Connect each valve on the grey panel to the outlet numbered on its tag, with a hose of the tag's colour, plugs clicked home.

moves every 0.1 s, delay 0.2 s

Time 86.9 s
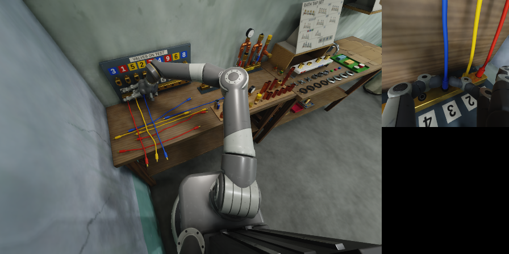C556 R421659418450584520417459463011t500482658i530621660m500516661r470620661e541586357

Rt500511493i500494505m500481488r500495504
Rt500512494i500493505m500481489r500494504
R500499501i500493505r500496503
R500499502i500494504r500498501
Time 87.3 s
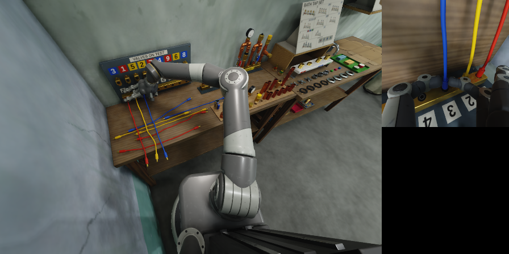C556 R421659418450584520417459463008t500483657i530616664m500514659r470613667e541586357

R499499504i500493504
R498499507
R497498509i500493504r500503498
R496498511i500493504
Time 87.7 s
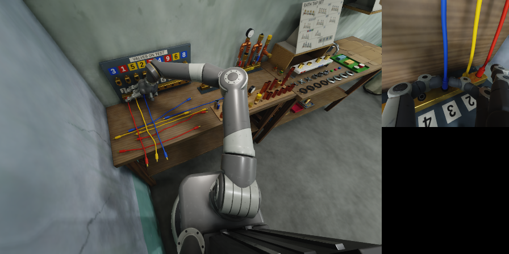C556 R420659418450584520417459463008t500483657i530607670m500514659r470605672e540586358

R496498513
R497498513
R497498510i500497501m500481490r500503498
hold
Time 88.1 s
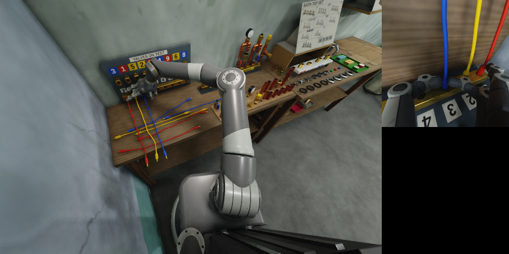C556 R419659420450585519417459463008t500483656i530600674m500514658r470605672e539587358

hold
R499499505t500506497m500490495r500501499
R500499501t500501500i500501500m500499500r500501500
R500500501t500499500m500501500r500501500
Rt500497500m500502500
